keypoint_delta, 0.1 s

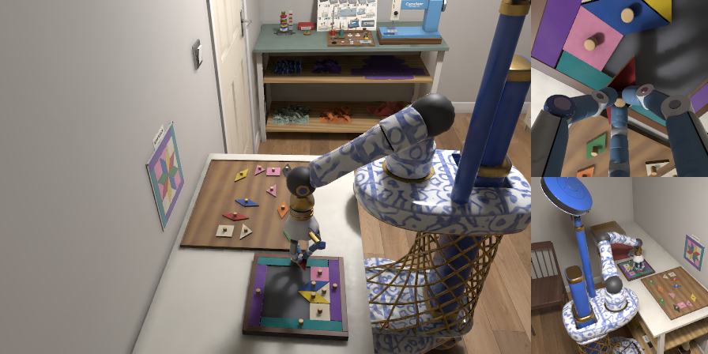R 58 852 807, 0 100 1, -100 0 4, 7, tips 0 -11 146, 11 6 146, -10 5 146. Base. Camera 1717, -3 59 81, 100 5 0

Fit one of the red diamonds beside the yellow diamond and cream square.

R498501438494501499507501496t500507496i489494494m510495494 B500500500
